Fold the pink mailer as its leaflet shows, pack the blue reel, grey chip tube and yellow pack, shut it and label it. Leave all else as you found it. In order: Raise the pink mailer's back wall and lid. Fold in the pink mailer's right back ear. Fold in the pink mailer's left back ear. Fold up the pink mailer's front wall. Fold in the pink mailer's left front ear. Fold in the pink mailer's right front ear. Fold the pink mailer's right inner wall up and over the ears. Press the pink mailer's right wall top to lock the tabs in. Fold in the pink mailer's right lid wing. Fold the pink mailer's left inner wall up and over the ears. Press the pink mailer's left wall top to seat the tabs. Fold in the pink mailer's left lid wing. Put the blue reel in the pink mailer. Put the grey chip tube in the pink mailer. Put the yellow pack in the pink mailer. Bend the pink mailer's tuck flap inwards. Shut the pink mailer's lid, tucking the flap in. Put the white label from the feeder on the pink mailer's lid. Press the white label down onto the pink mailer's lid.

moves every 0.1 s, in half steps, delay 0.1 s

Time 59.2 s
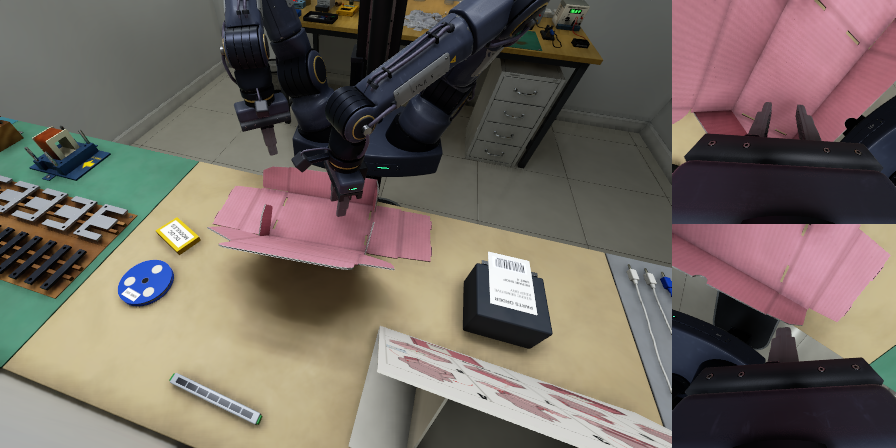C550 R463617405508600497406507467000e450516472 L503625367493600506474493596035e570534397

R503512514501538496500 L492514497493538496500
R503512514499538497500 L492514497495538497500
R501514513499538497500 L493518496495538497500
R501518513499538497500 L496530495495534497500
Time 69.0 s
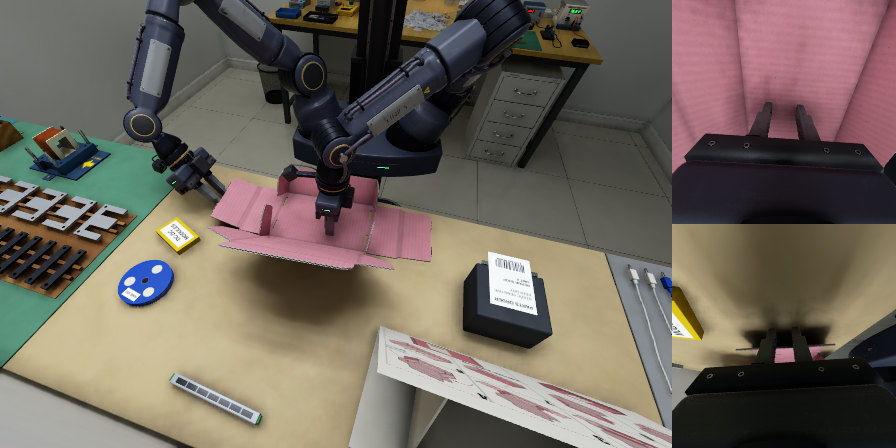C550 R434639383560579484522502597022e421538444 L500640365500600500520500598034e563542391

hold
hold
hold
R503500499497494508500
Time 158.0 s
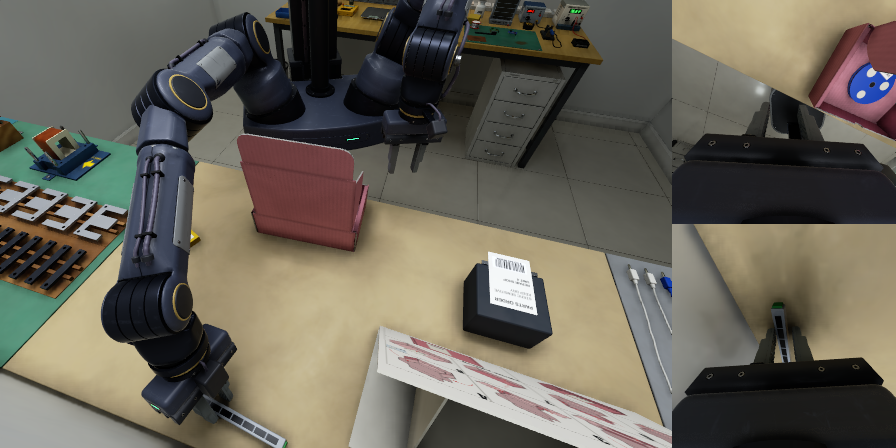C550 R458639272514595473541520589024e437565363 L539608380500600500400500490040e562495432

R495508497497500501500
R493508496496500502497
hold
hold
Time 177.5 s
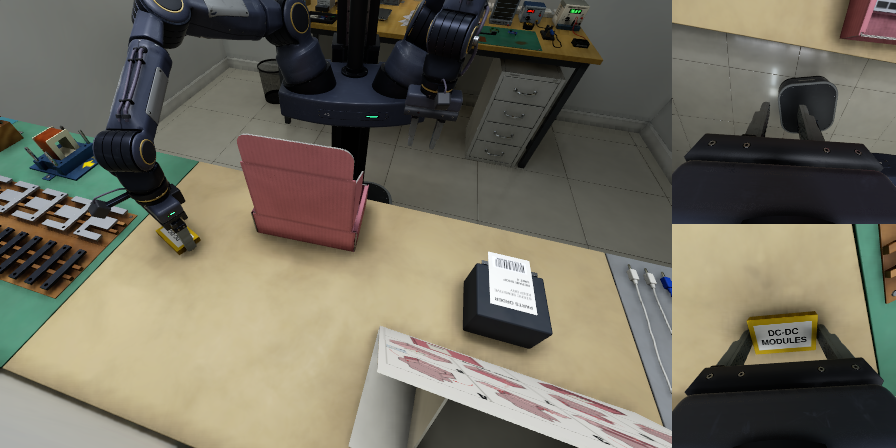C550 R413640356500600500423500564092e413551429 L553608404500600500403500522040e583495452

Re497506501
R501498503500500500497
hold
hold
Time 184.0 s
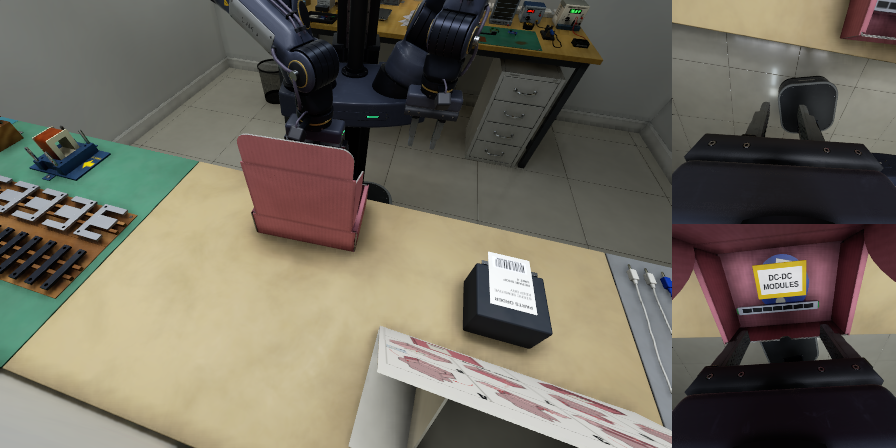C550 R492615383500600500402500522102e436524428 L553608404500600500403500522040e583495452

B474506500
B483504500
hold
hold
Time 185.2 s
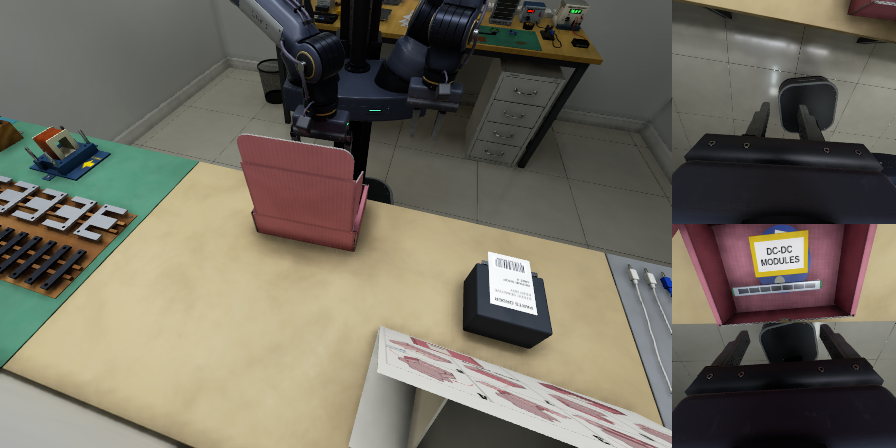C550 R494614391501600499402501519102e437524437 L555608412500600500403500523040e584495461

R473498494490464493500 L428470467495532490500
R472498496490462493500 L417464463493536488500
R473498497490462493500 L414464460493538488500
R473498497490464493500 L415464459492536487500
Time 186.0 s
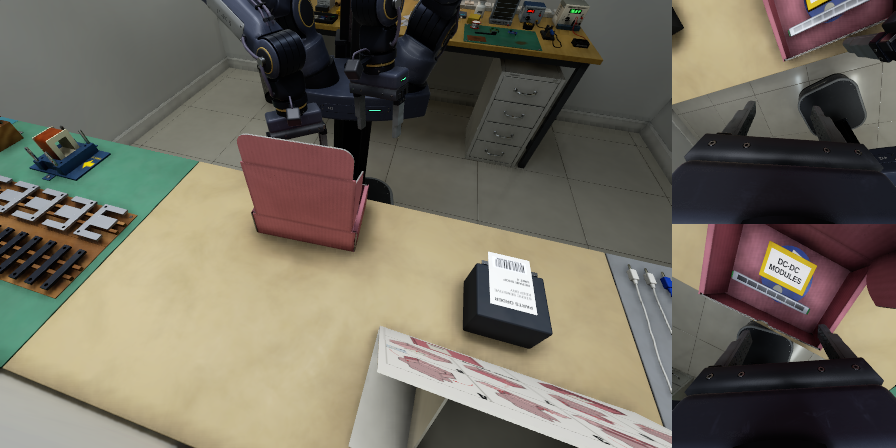C550 R483614389512599489406508468096e423526445 L523595397513598488425518564080e565499451

R473498497490464493500 L413464458492538487500
R473498497490464493497 L417462458493536488500
R475498498490462493500 L425462458493536488500
R475498498490462493497 L439460458493536488500
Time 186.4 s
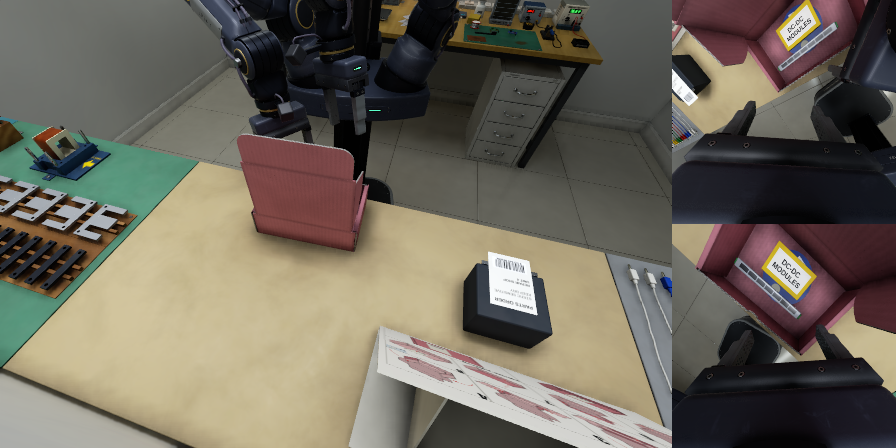C550 R477614388520597486417509444090e415529450 L506588388518596480447527580080e552504446

R475496498492462495500e465532518 L454460458492538487500
R475498498492464495497e466534516 L471458457492538487500
R475498498490464493500e469534515 L481456456493538488500
R475496498489464495497e471532515 L492454457493536488500
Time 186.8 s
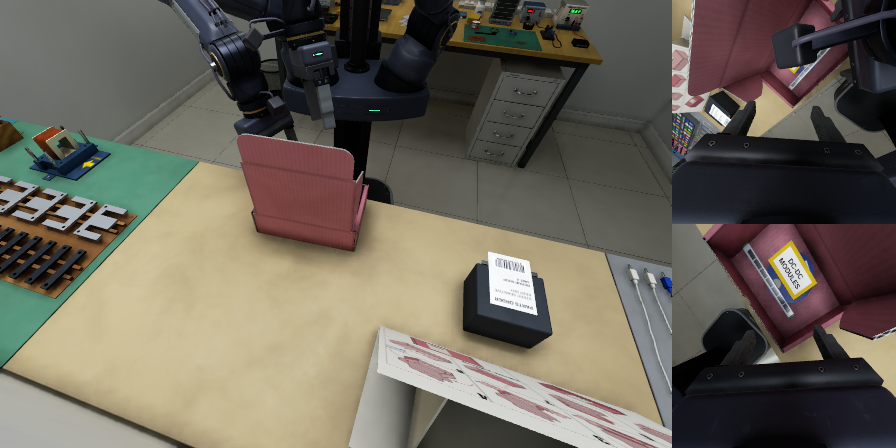C550 R471614387528595486436508424084e408535454 L495580379520593470472534590080e544509444

R475498498489464495500 L497454457493536488500
R475498498490464493497 L502454456493536488500
R477500499492464495500 L502458456493536488500
R477506499492466495497 L502472453493534488500
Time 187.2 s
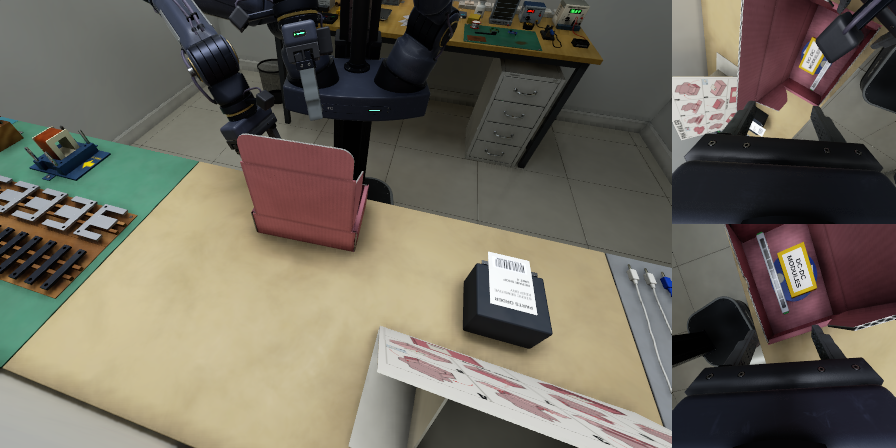C550 R466614387536593487457504410078e402541457 L493570370519590462499539592080e543510443

R479516499492470495500 L498490456494530491500
R486528500495480497497 L498514463496518495500
R496534502 L496528476498508499500
R503524502499498502497 L500524488
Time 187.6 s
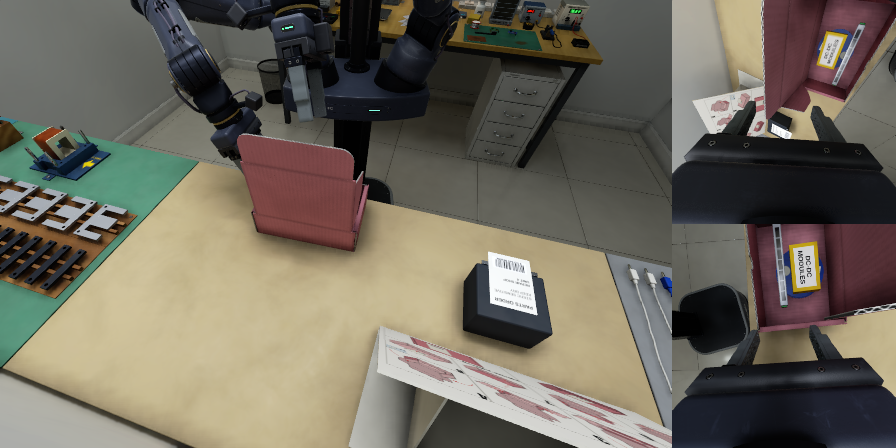C550 R461617386541591491477501403072e399548458 L493568361516588455520542589080e542513440

R503508502
R503498502500500500497
hold
R502498501500500500497
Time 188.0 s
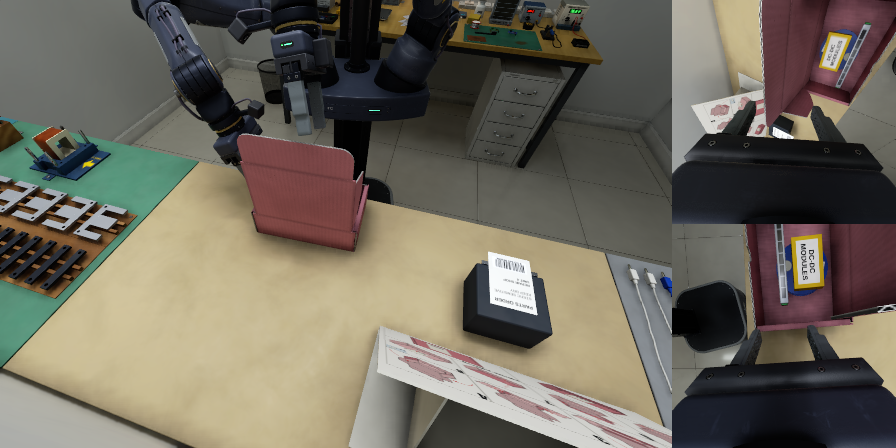C550 R461620386541591491478500403066e399550458 L492571359516588455521542588080e541515439

hold
R501498503500500500497
hold
R502498501500500500497
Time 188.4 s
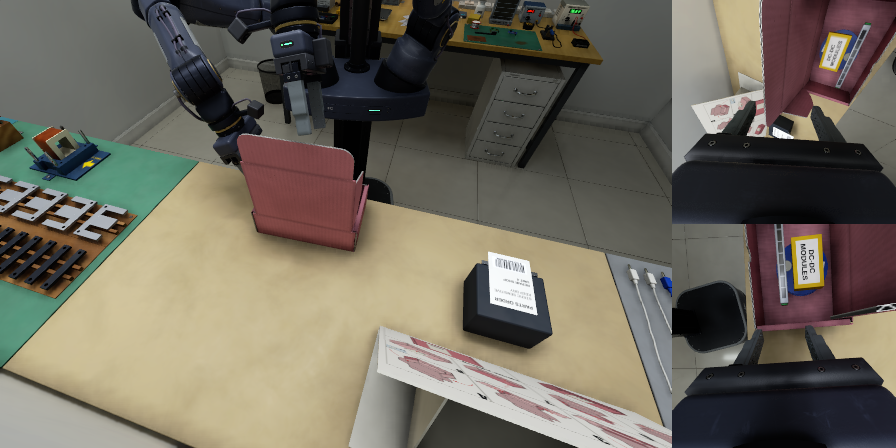C550 R461620386541591491478500403060e399550458 L492571359516588455521542588080e541515439

hold
R503498502499500502497
hold
R502498501500500500496
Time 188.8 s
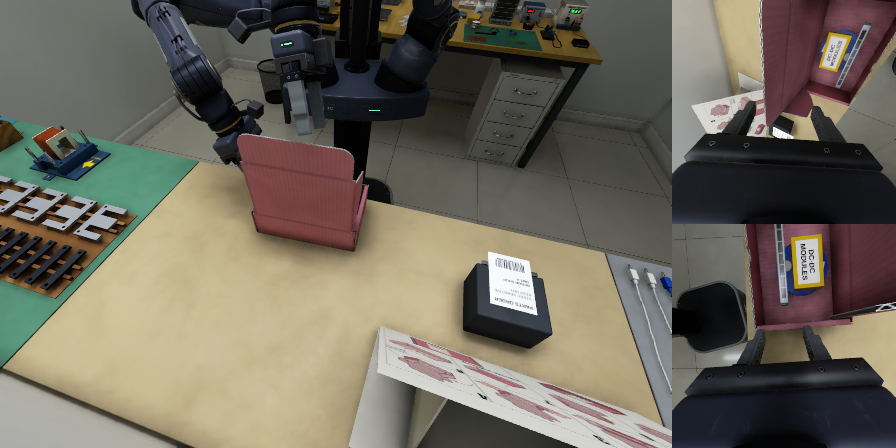C550 R461620386541591491478500403054e399550458 L492571359516588455521542588080e541515439

R503506499 L503504499
R504516498 L502514494
R505524496e498526492 L502528487
R504526498e497526493 L500536481
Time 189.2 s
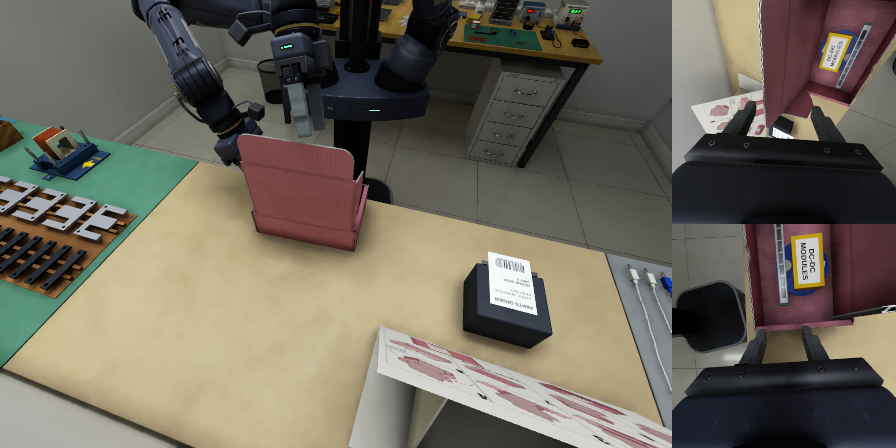C550 R462622386541591491478501403050e399551457 L492573359516588455521542588080e541515438

R502522501e498518496 L500536481
L501532484
L502522489
hold
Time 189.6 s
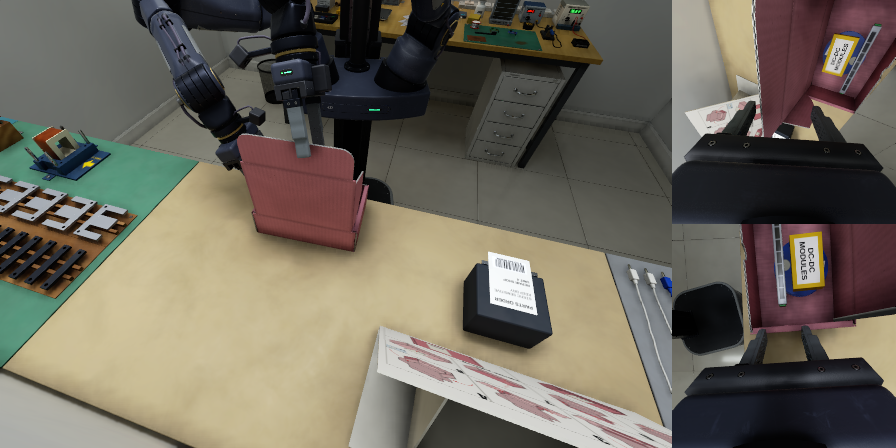C550 R462623385542590490478500403049e399553457 L492580355516588455521542588080e539519435

hold
L502498501500500500460
L502498501500500500460
L502498501500500500460
hold
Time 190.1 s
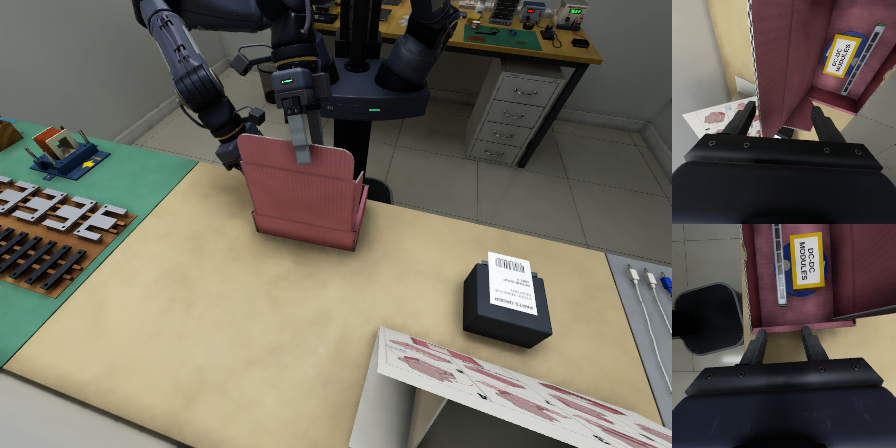C550 R462623385542590490478500403049e399554457 L492581354516588455521542588080e539520434

L502498501500500500460
L502498501500500500460
L502498501500500500460
L502498501
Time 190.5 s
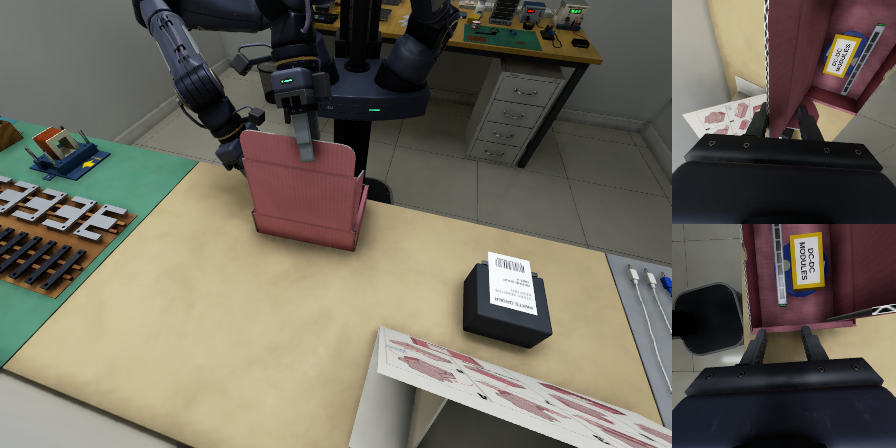C550 R462623385542590490478500403049e399554457 L492581354516588455521542588040e539520435

hold
hold
hold
hold
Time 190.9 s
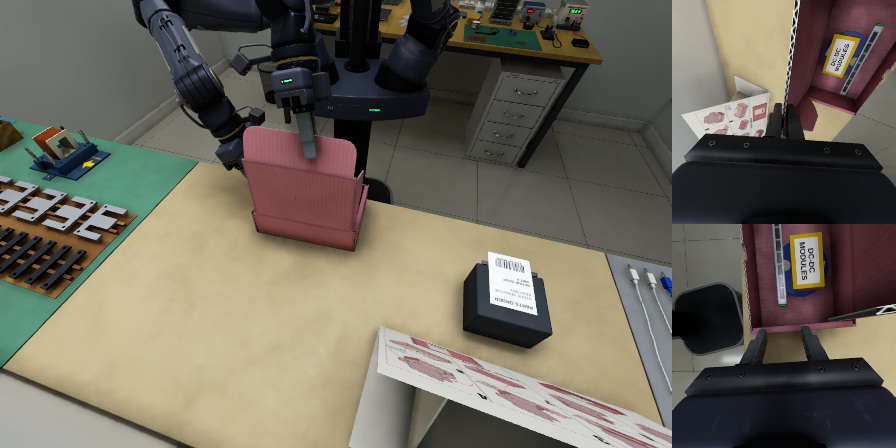C550 R462623385542590490478500403049e399554457 L492581355516588455521541589003e539521434

hold
hold
L502498501482500502500
L502500504467500507500
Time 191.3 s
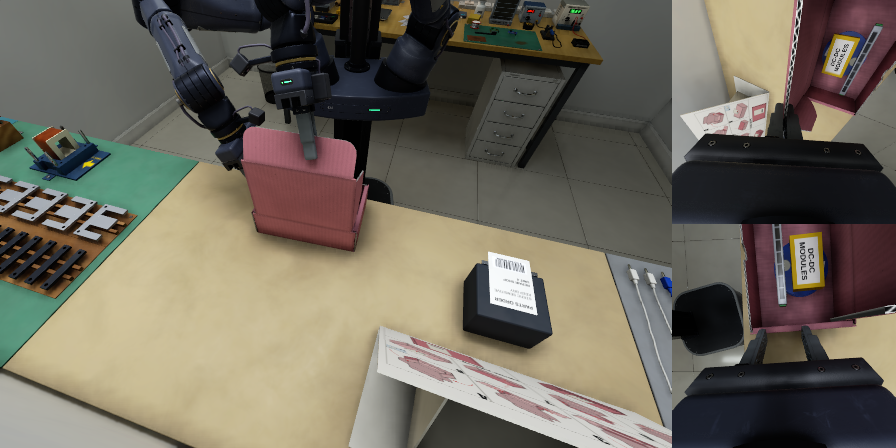C550 R462623385542590490478500403049e399554457 L492581354516588455520542589003e539521434

L505502508458500509500
L505504508458500509500
L503504507460500507500
L503504507460500507500
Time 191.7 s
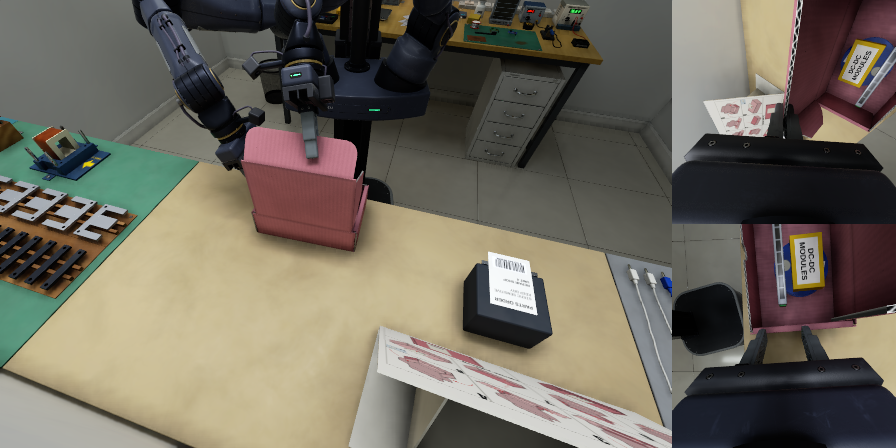C550 R462623385542590490478500403049e399554457 L492582356511573433517565574003e541511442

L504506505458498509500e469486540
L504506505458498509500
L503508502460498507500
L503508502461498508500
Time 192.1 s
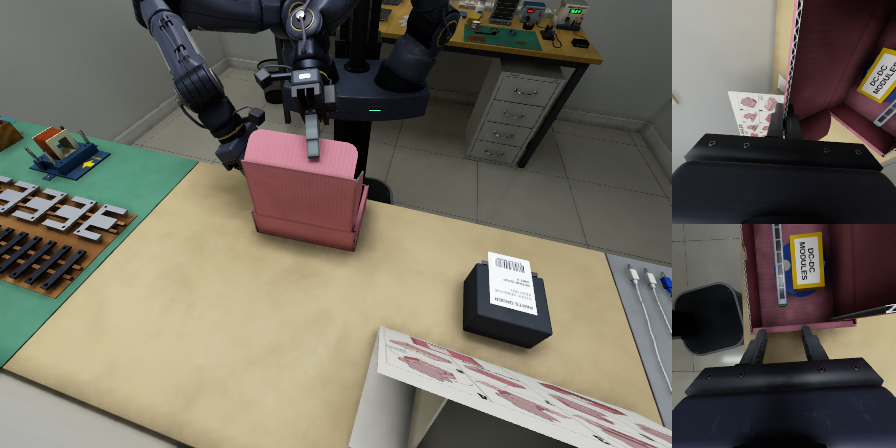C550 R462623385542590490478500403049e399554457 L492584357506552415512584553003e536508450

L504508505460498507500
L504508505461498508500
L503508502461498508500
L504510501458498509500
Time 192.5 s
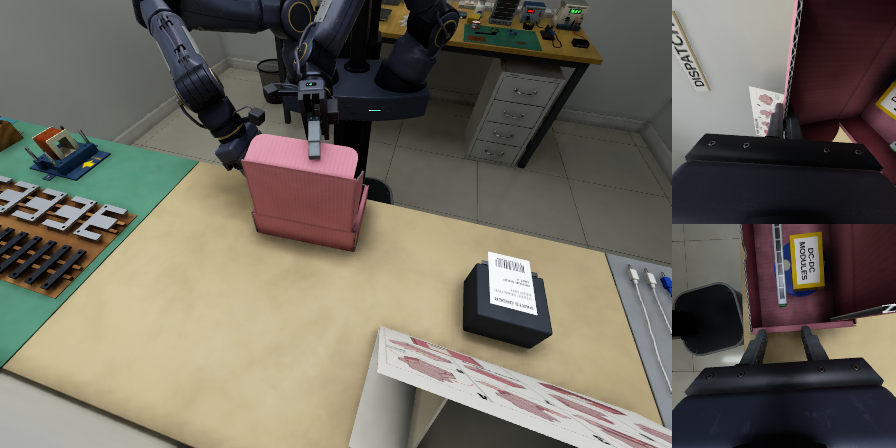C550 R462623385542590490478500403049e399554457 L493585358503528404506596528003e525511455

L504510501458498509500
L503510502461498508500
L503510502463498509500
L503508502468498508500
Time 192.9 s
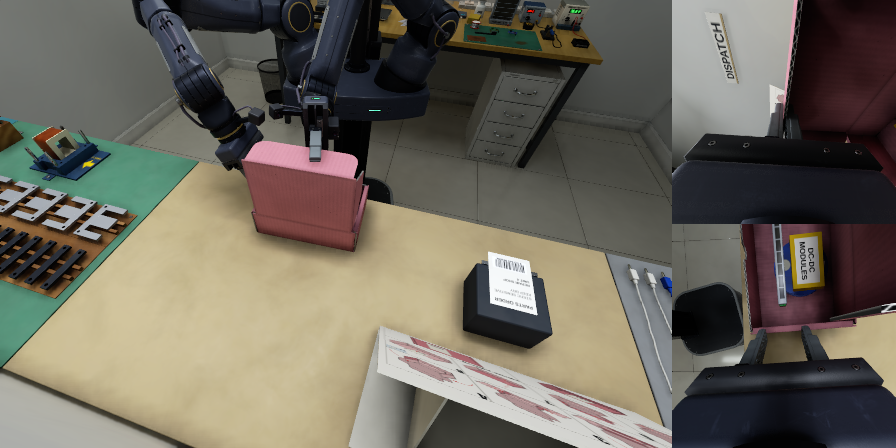C550 R462623385542590490478500403049e399554457 L493587358502499400500600499003e515521454

L503502502492498502500
L503496502518498495500
L504492505536498492500
L504492505539498492528
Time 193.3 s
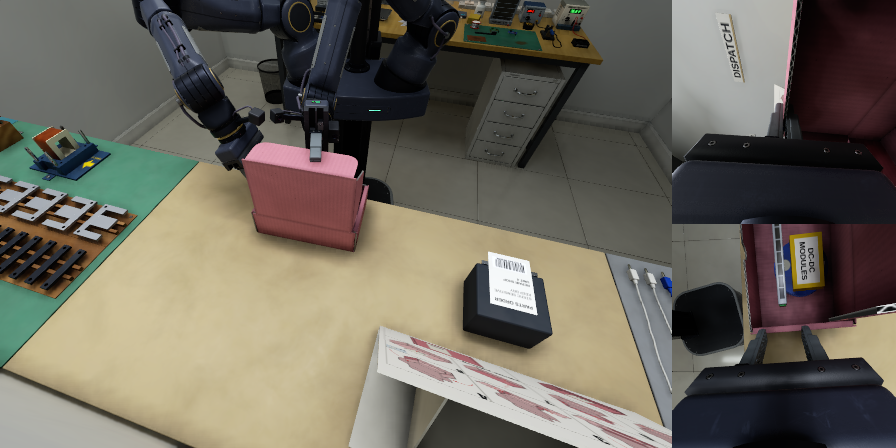C550 R462623385542590490478500403049e399554457 L493587359502499400500600499003e513524453

L505492503536498492500
L505492503536498492500
L505490503536498492500
L502488504539498492532
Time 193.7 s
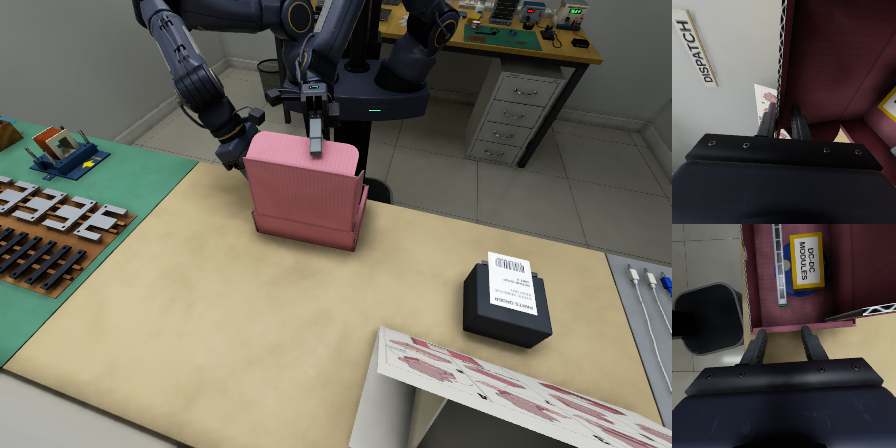C550 R462623385542590490478500403049e399554457 L493586360504526404506596527028e523512456

L504486505537500491500
L503482509539500492500
L507472522536500492500
L508460532537500491500
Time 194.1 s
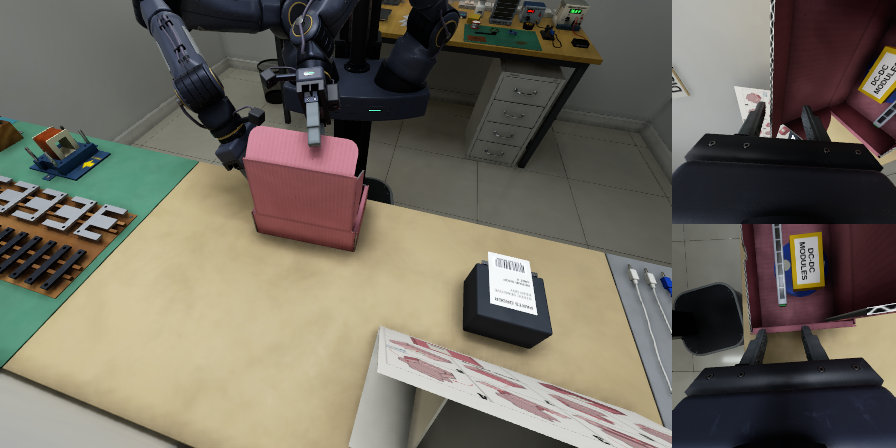C550 R462623385542590490478500403049e399554457 L494583361507550414511585551052e532506456

L506456523537500491500
L504460505539500492500
L498468482539500492500
L494470465540500490500
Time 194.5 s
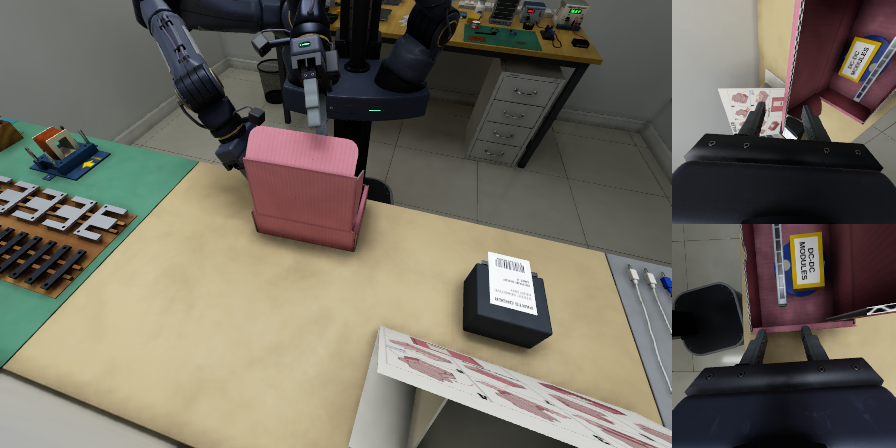C550 R462623385542590490478500403049e399554457 L494574364510570430516569571052e543503453

L491474456538502489500
L492476457534502491500
L493486460525500495500
L494496462516500498500
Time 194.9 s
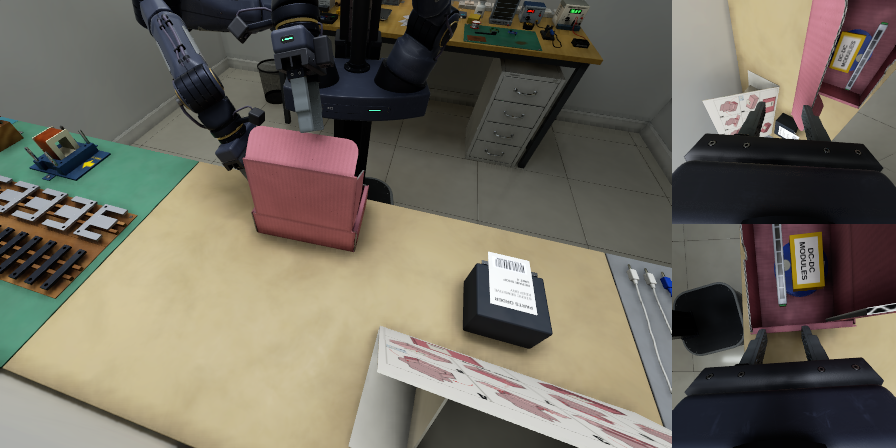C550 R462623385542590490478500403049e399554457 L492569355515585450520546586052e540513441

L496502473
hold
hold
L502498501500500500500
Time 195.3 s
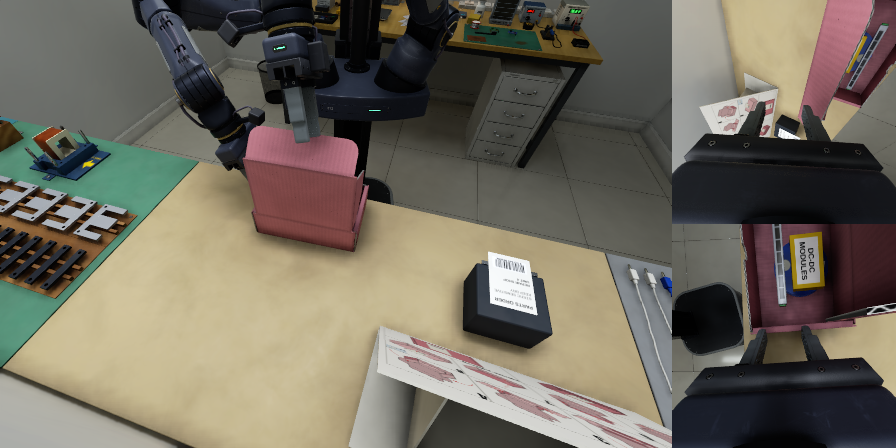C550 R462623385542590490478500403049e399554457 L491570351516588454520542588052e535522435

hold
hold
L504514505
L505530510
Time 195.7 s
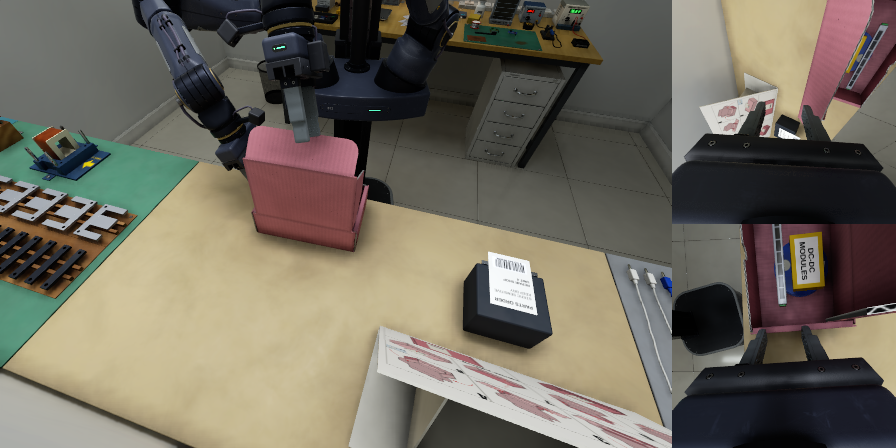C550 R462623385542590490478500403049e399554457 L491570351516588455520542588052e535523435

L506538516503500499500
L507538522508500498500
L506540520512500496500
L505548518517500497500
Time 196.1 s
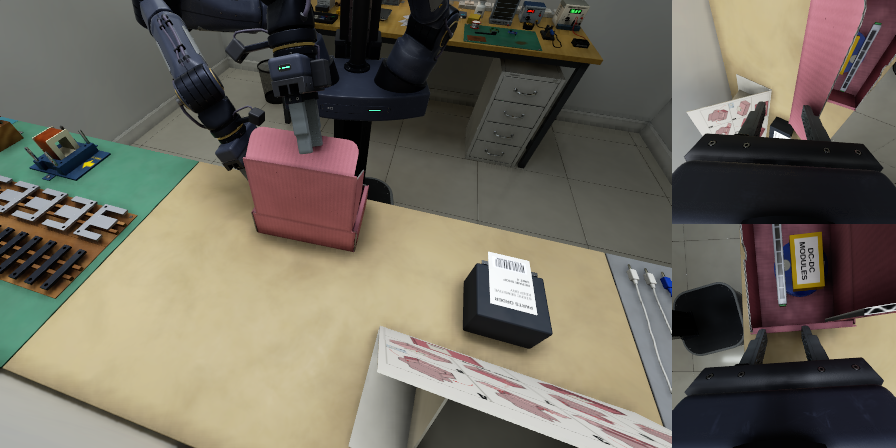C550 R462623385542590490478500403049e399554457 L492577354517589458521539590052e537521436

L504552512518500498500
L503552509518500498487
L506546520514500497500
L509540534508500498488
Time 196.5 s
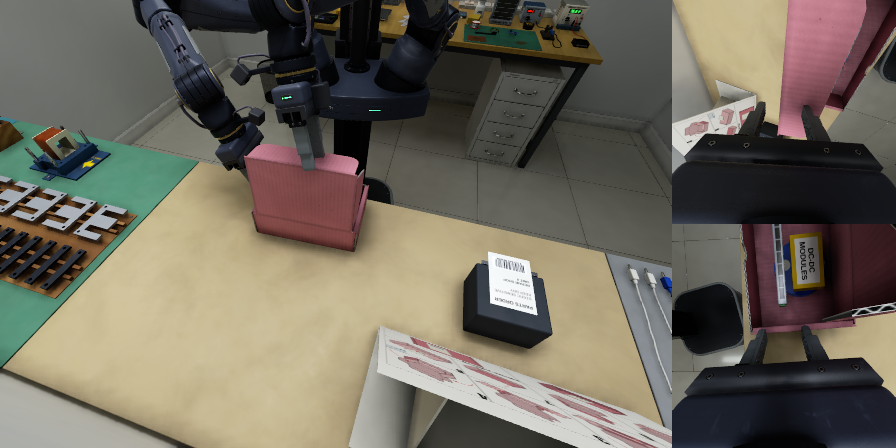C550 R462623385542590490478500403049e399554457 L493587357519593469521527594052e535526432

L512538551
L514542559498500499500
L514548562490500501500
L515552558483500503500
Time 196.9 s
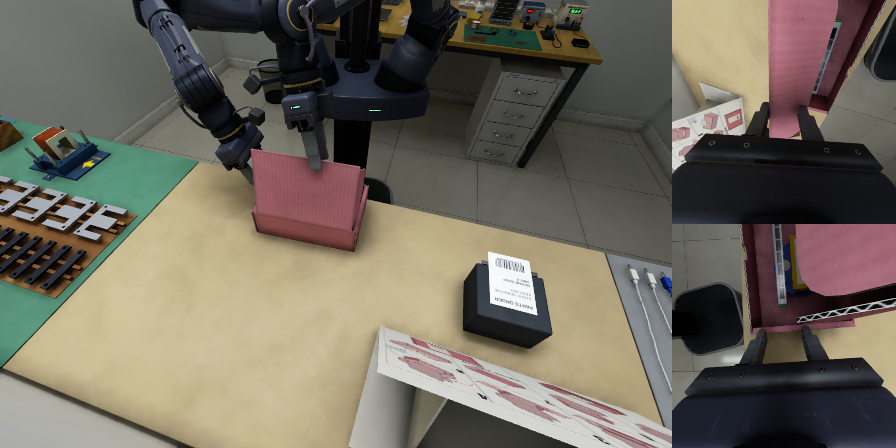C550 R462623385542590490478500403049e399554457 L495594367520593470522526594041e539521435

L514562555478500505500
L513566546475500505506
L509568537474500507500
L507562526480500506497
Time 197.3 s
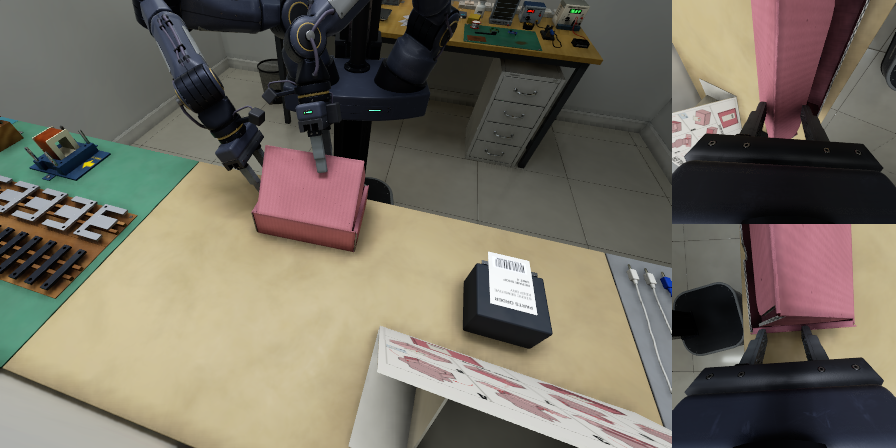C550 R462623385542590490478500403049e399554457 L497606377516588455520542589050e540512442

L505558518488500504500
L504550512497500501512e484516492
L506538513512502503500e512516474
L506532516526506505500
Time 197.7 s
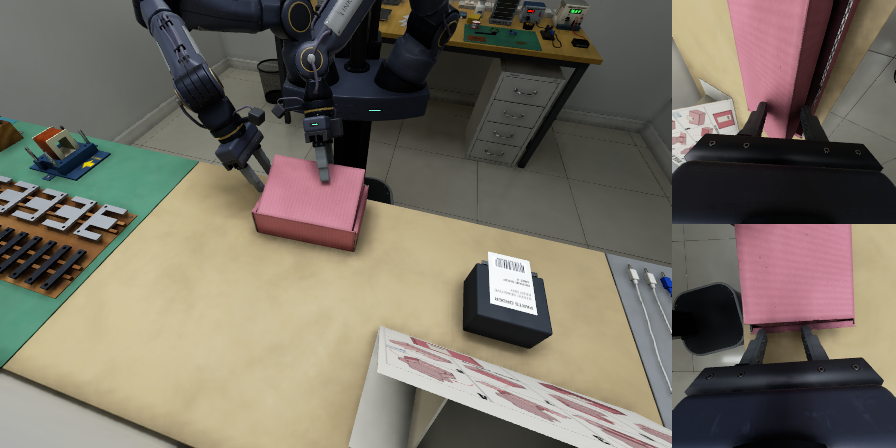C550 R462623385542590490478500403049e399554457 L498616381515585449519548585051e535512445

L506522513532508509500
L506516513531506511500
L505508508521504509500
hold
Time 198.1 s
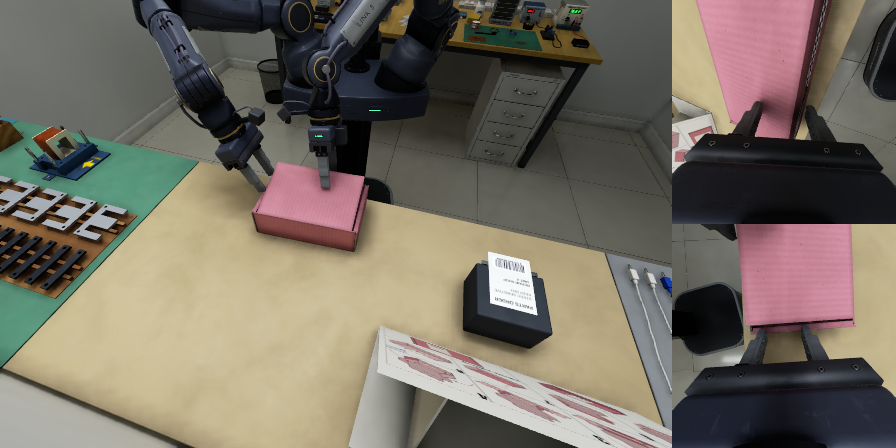C550 R462623385542590490478500403049e399554457 L499620384507594467521531593062e543515438

hold
hold
L501504503513500502500
L501508506526502505500
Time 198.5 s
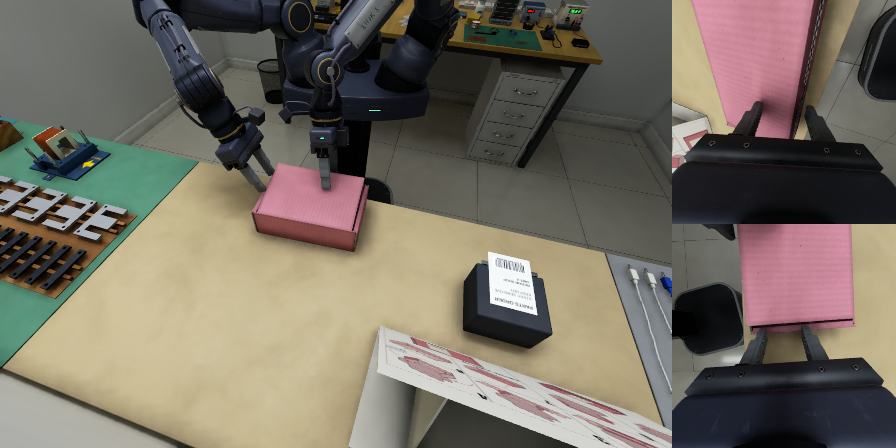C550 R462623385542590490478500403049e399554457 L499621384506595469521529593062e546515436

L502512504533504507500
L502512504533504507500
L502514504532502506500
L502516504527500506500
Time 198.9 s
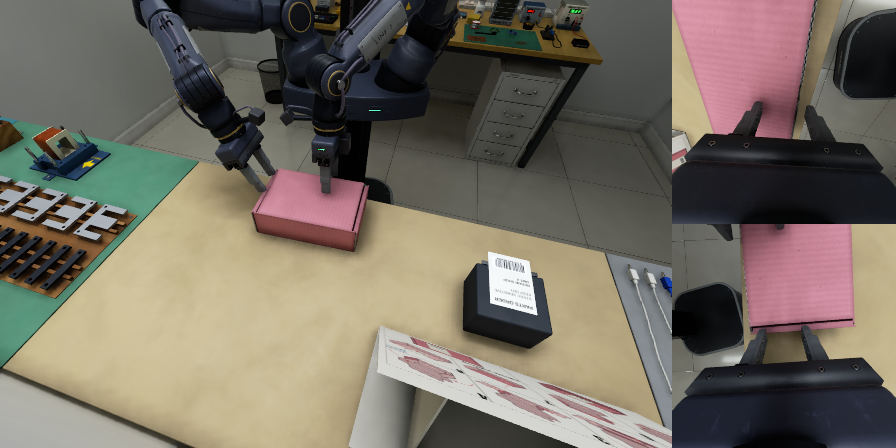C550 R462623385542590490478500403049e399554457 L499623384501600490522509597062e552521429

L502510501515500503500
L502504501507500500500
L502496501
L502488501
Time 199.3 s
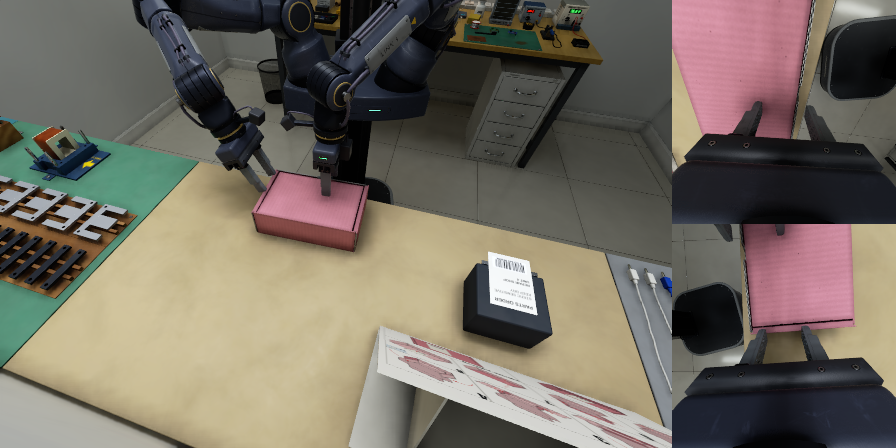C550 R462623385542590490478500403049e399554457 L499624384500600500522501597062e554526425

L502488501
hold
hold
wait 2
L502486501
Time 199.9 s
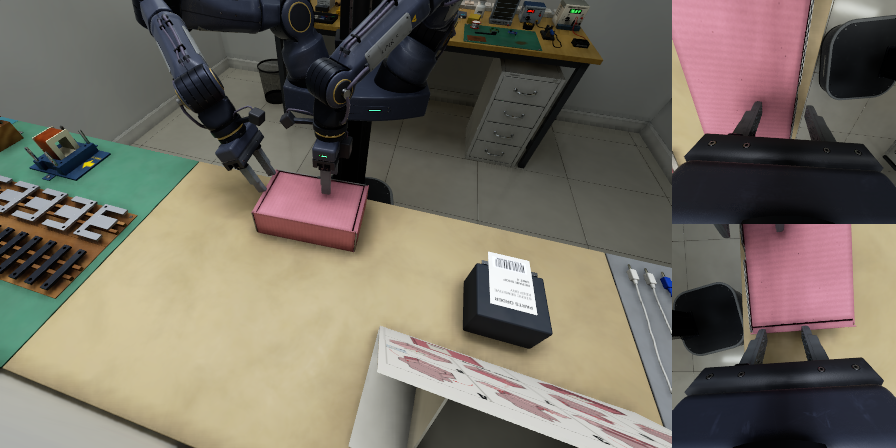C550 R462623385542590490478500403049e399554457 L499622385500600500522500597062e554526426

R499516504 L502474501
R499500502 L502456501
R499482502502500504480 L502450501
R500456500501500506500 L502452501
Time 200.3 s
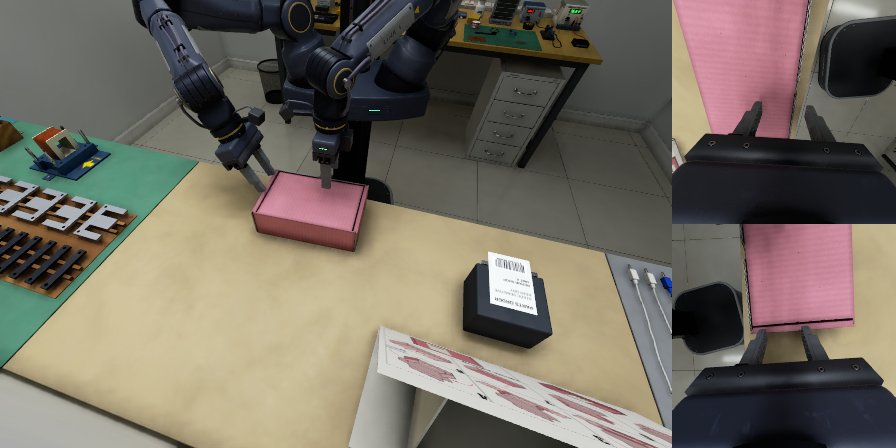C550 R461623385542590491478500403050e399554457 L499616384500600500522500597062e555524427

R501436498501500510500 L502464504500494500462
R495446492505500522500 L502480504500466500500
R493466486508500532500 L502492501500432500500
R491480480508500536500 L502500501500406500500
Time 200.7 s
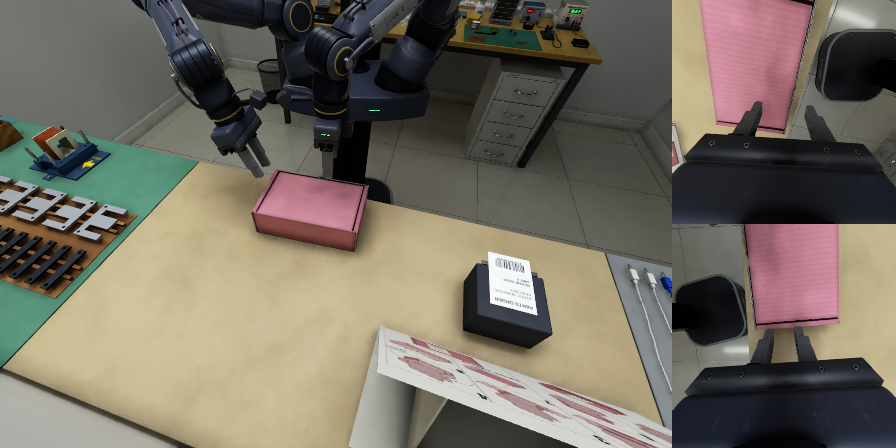C550 R461613384532595493478500403029e402545456 L499610385500600500507500600059e555520430

R490484479506500538500 L502500501500392500500
R489486481506500538500e552482453 L502500504500388500500
R491488485507500533500e549488458 L502500501500388500500
R495492492505500522500e533494471 L502500501500386500500
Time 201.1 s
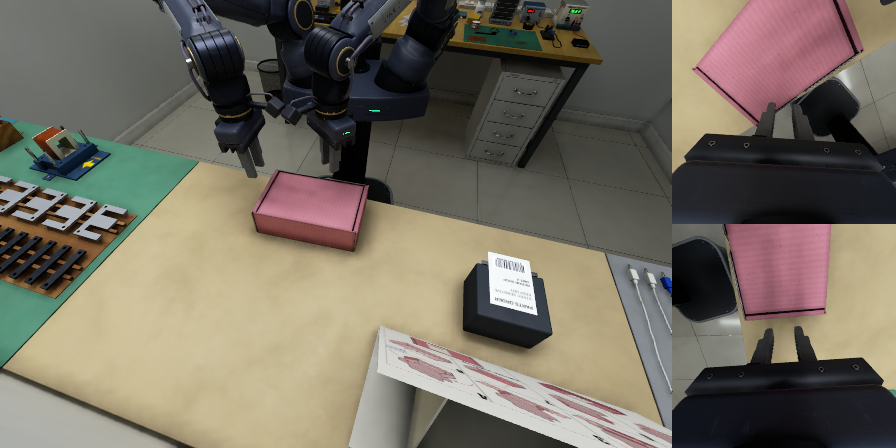C550 R458610379507600498478500403029e412538447 L499610385500600500437500578024e551517433

R499494497e516496487 L502498501500388500500
L502498504500396500500
L504500501499410502500
L515502491495440504500
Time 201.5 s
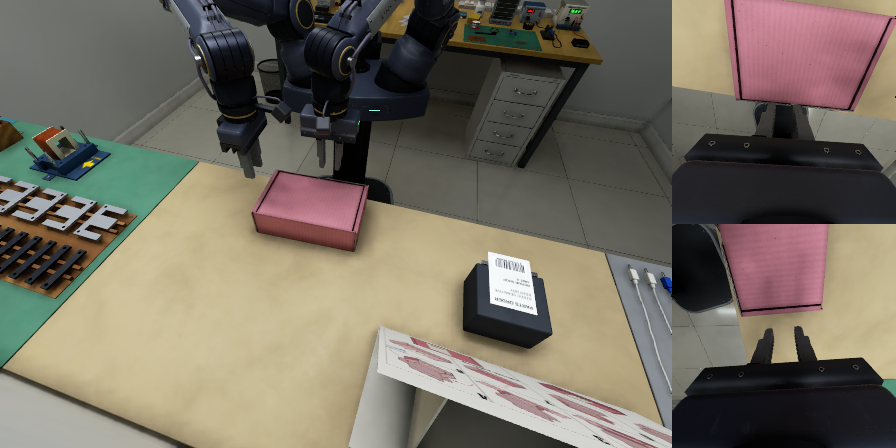C550 R458609378500600500478500403029e417536444 L499610384500600500401500513024e546515436

L532504480493466507500
L552506465488476514500
L567508455485474519500
L572506452484472521500
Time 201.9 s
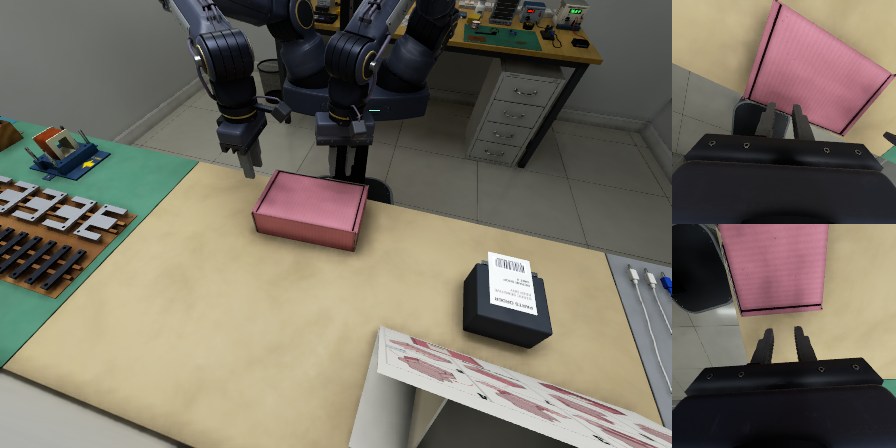C550 R458609378500600500478500403029e416536444 L506611379493600494401492486024e549513437

L573504454484472521500
L573502454481470521500
L573500457481470521500
L577498459481470521500
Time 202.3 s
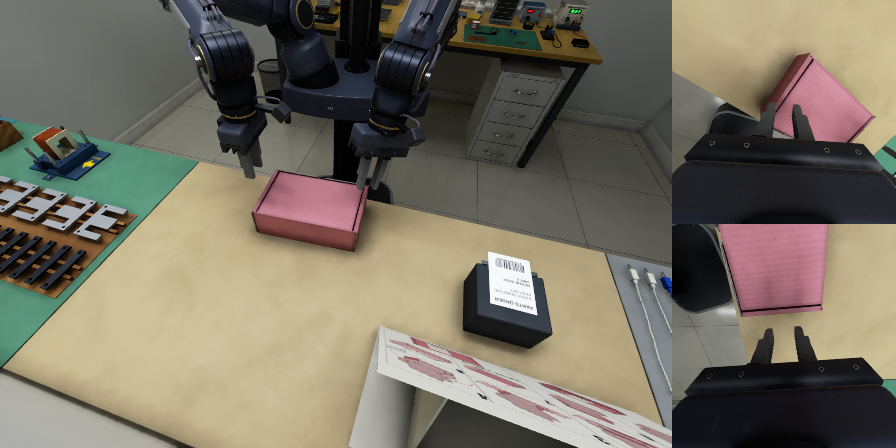C550 R458609378500600500478500403029e416537444 L520612369481596479409475468024e561510437

L576498461481472521500
L575498463481474521500
L575498465480474523500
L576498468480474523500
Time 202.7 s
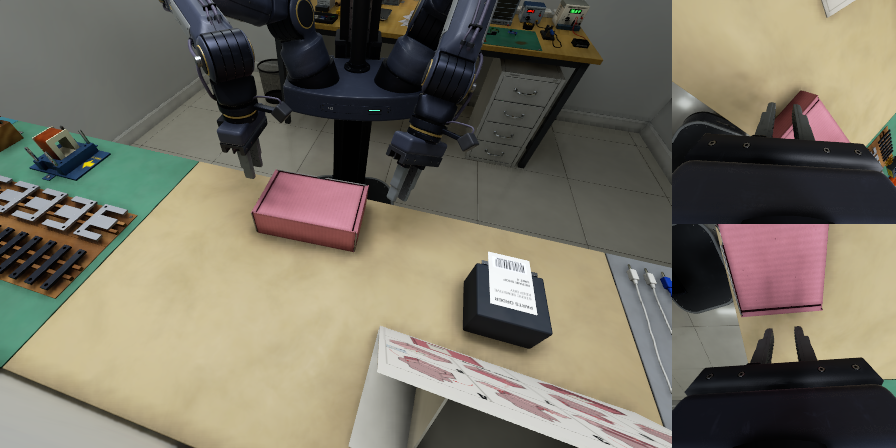C550 R458609378500600500478500403029e416537444 L536612361473589463421457455024e574509438

L576500471480474523500
L573500472480474523500
L577500474479474525500
L575498477479476525500
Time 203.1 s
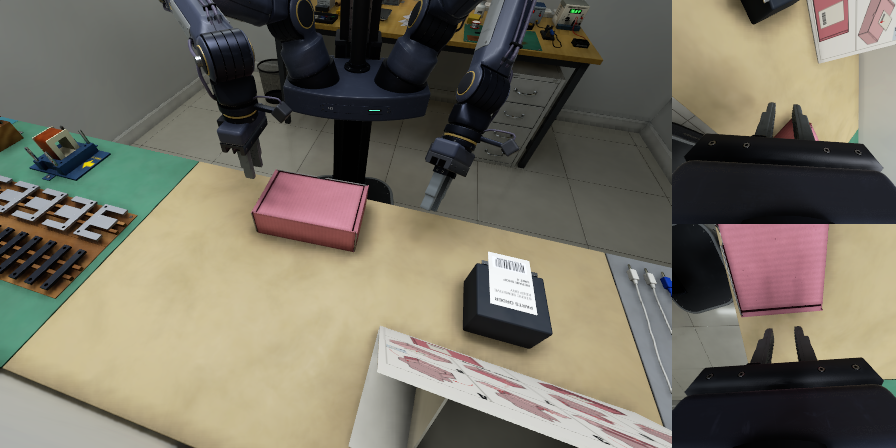C550 R458609378500600500478500403029e416537444 L551612354468578446439439449024e590512438

L578498479479476522500
L571500482480478520500
L566502486480480520500
L568504487479478522500
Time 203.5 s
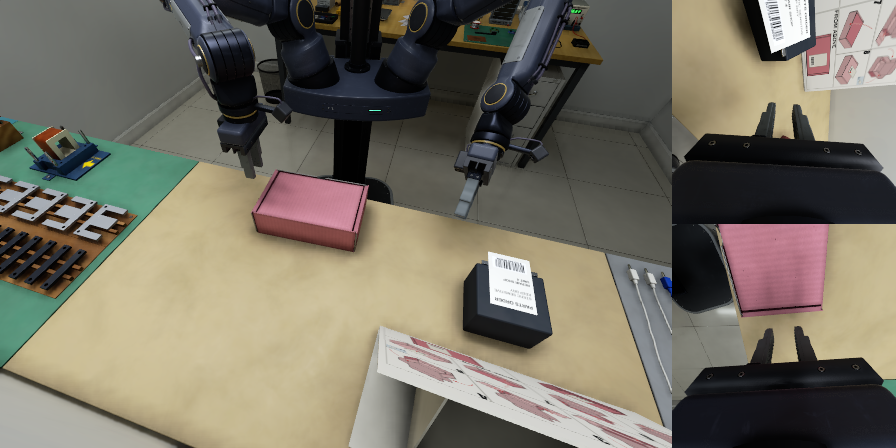C550 R458609378500600500478500403029e416537444 L566612350467564430458424451024e611521441

L573508488477478524500
L579516489476478525500
L577520488476480522500e587624542
L565528478477480521500e565628533
